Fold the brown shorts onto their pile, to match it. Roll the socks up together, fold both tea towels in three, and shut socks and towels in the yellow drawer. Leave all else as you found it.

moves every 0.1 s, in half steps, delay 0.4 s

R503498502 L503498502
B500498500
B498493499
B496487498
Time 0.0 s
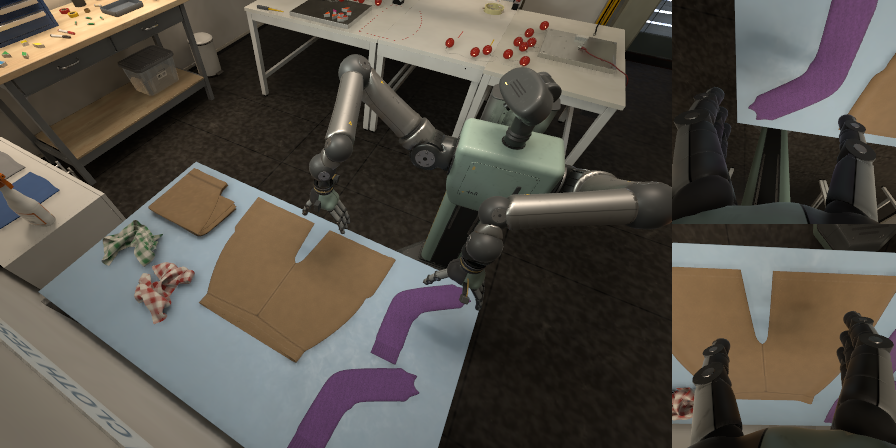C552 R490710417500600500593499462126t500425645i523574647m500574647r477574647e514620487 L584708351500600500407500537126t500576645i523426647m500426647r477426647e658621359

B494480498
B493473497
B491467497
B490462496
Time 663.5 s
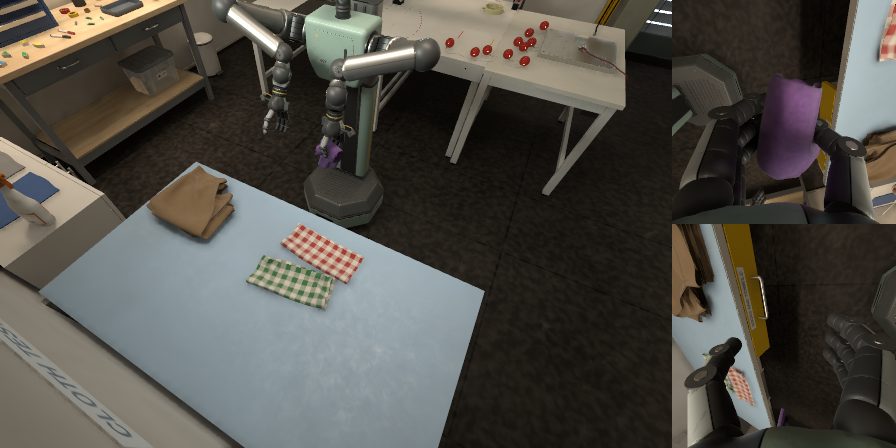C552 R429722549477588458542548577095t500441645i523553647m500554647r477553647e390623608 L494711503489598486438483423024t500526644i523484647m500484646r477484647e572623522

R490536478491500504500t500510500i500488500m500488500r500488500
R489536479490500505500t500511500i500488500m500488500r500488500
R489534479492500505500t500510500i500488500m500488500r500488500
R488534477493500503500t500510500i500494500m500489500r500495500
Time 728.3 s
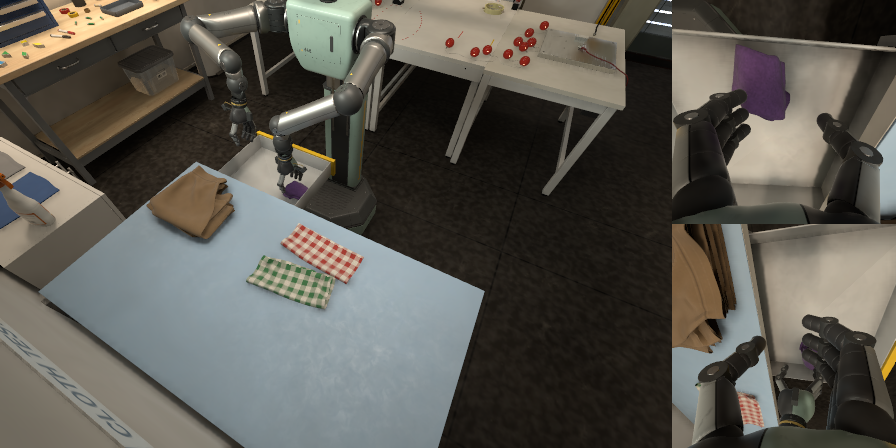C552 R400717526490598482546520586044t500469645i523530646m500530647r477530647e360634591 L447754504499600499452499412074t500546645i523453647m500454647r477454647e510646494

R515504467500500500500e529488464 L506444478493500503500i500505500m500505500r500505500
R513504466e524500468 L509448470493500503500t500495500i500504500m500503500
R512504468500500500500 L513450463t500495500m500503500
R512504472 L517452456496500502500t500495500i500502500
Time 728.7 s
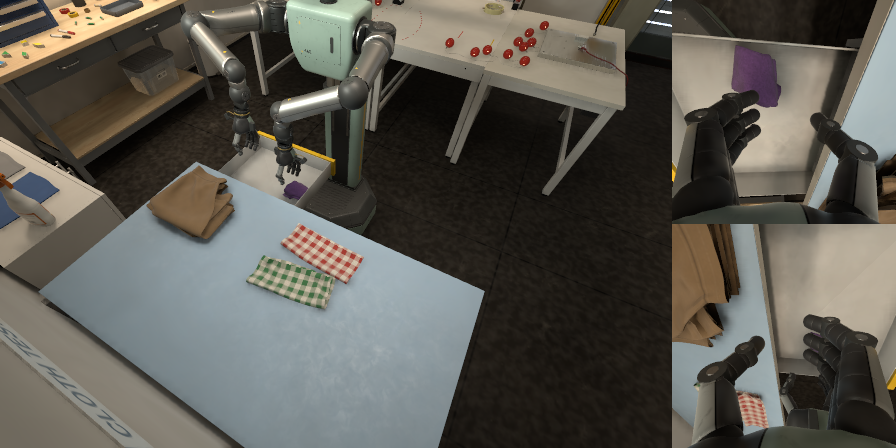C552 R405719515491598483547519586045t500468645i523530646m500531647r477531647e367625580 L447741501495600493452492413056t500540645i523466647m500466647r477467647e514637492

R512504477500500500500 L520454451495500504500i500502499m500503499r500503499
R511502481 L522454443493500503500t500499500i500501500m500501500r500501500
R508500486500500500500 L525460443495500501500t500499500
R505500491 L520470451i500499500
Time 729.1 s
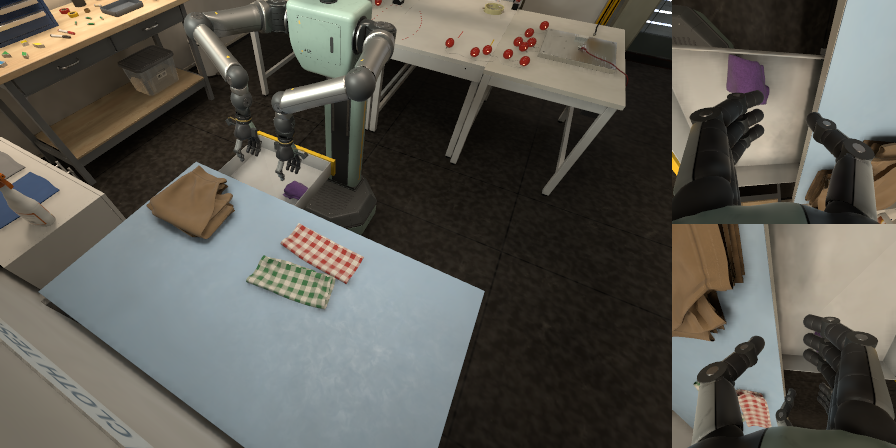C552 R407720507491598484547518586045t500468645i523530646m500531647r477531647e372625574 L450729491493599489452487413048t500534645i523469647m500469647r477469647e520630491

R502500497501502498500 L513480466497500501500
L508488484
R501498503500500500500
hold
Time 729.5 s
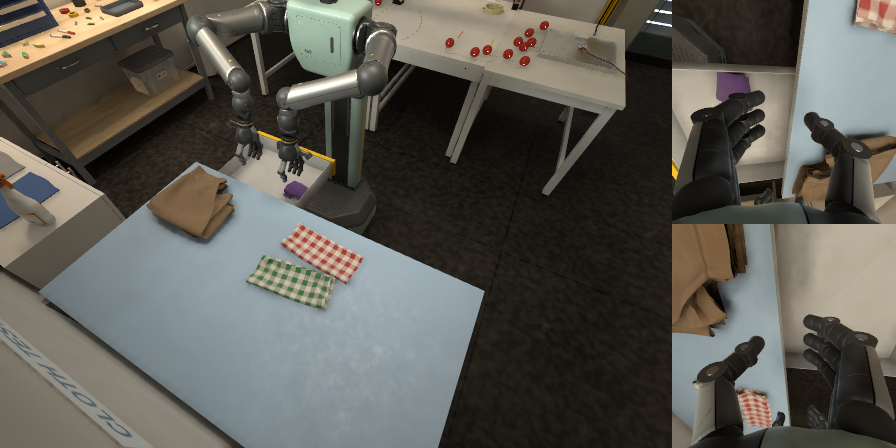C552 R409721504491598485547518586045t500468645i523530646m500531647r477531647e375625571 L454722480492599486452484414046t500533645i523470647m500470647r477470647e528625489

hold
R501498503
hold
L501500503
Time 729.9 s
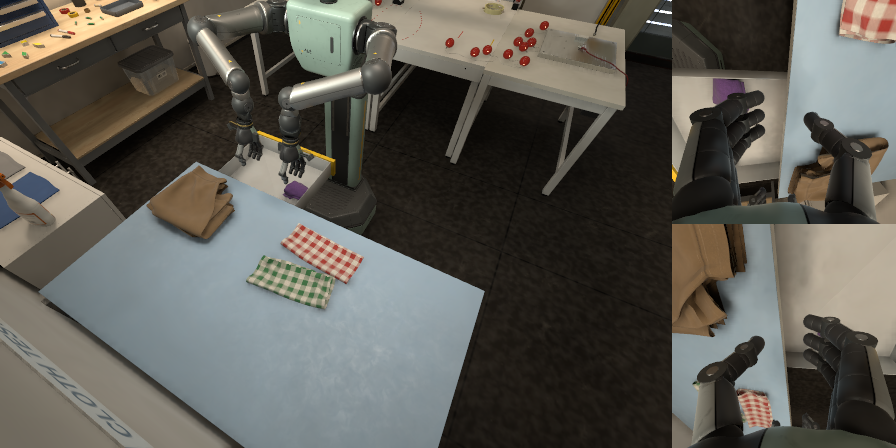C552 R409721504492599485548517586045t500468645i523530646m500531647r477531647e375626571 L455721479492598485453483414046t500533645i523469646m500470647r477470647e529624489

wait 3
B500502500
B502509500
B504520499
L504500498 B505530499
B506540499
